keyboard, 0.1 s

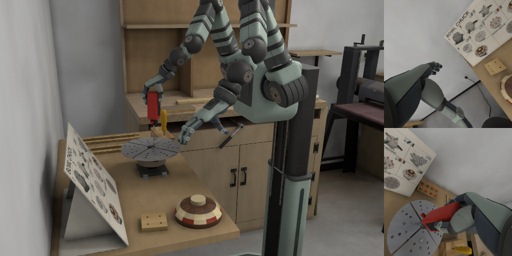R -149 341 1338, -1 100 1, -97 -1 24, 36, tips 14 15 104, 18 64 105, 3 64 105, -11 63 103. L 37 336 906, 1 100 0, 88 -1 48, 81, tips 13 31 88, 18 -110 90, 4 -111 90, -11 -111 88. Base. Camera 654, 0 32 95, 100 -1 0

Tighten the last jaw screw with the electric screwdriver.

R> d4 r2 w11 e4 x15
